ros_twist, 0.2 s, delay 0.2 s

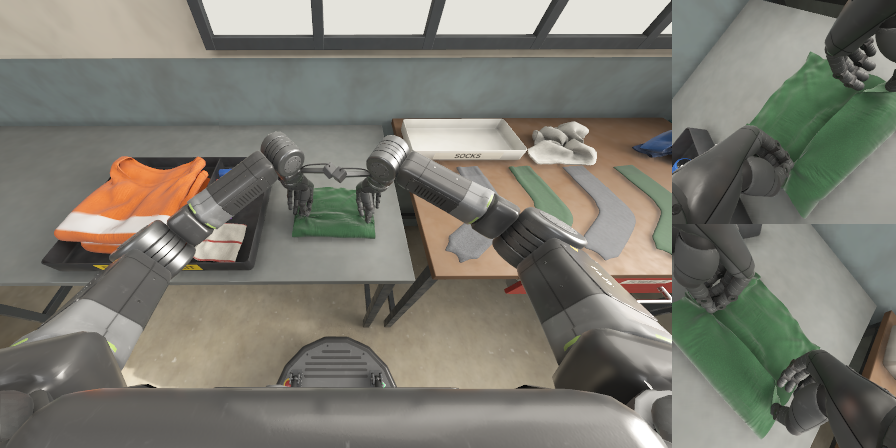R 490 -87 40, -36 -8 -93, 91 20 -37, 24, tips 15 28 124, 21 66 125, 4 68 125, -13 65 122, -28 68 110. L 496 95 39, -40 8 -91, -90 18 41, 0, tips 16 -52 119, 22 -56 126, 4 -49 123, -13 -48 122, -28 -50 109. Base. Head 0 52. Camera 92 0 561, 57 0 -82, 0 -100 0

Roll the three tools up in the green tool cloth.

right_twist: {linear: {x: 0.008, y: 0.004, z: 0.000}, angular: {x: -0.01, y: -0.05, z: 0.00}}
right_gripper: {position: 0.028}
right_thumb: {thumb_x: 0.000, thumb_y: 0.008, thumb_z: -0.002}
right_index: {index_x: 0.000, index_y: 0.000, index_z: 0.000}
right_middle: {middle_x: 0.000, middle_y: 0.000, middle_z: 0.000}
right_ring: {ring_x: 0.000, ring_y: 0.000, ring_z: 0.000}
right_little: {little_x: 0.000, little_y: 0.000, little_z: 0.000}
left_twist: {linear: {x: 0.000, y: 0.000, z: 0.000}, angular: {x: 0.00, y: 0.00, z: 0.00}}
left_gripper: {position: 0.000}
left_thumb: {thumb_x: 0.000, thumb_y: 0.000, thumb_z: 0.000}
left_index: {index_x: 0.000, index_y: 0.000, index_z: 0.000}
left_middle: {middle_x: 0.000, middle_y: 0.000, middle_z: 0.000}
left_ring: {ring_x: 0.000, ring_y: 0.000, ring_z: 0.000}
left_little: {little_x: 0.000, little_y: 0.000, little_z: 0.000}
cmd_vel: {linear: {x: 0.000, y: 0.000}, angular: {z: 0.00}}
head: {pan: 0.00, tilt: 0.00}
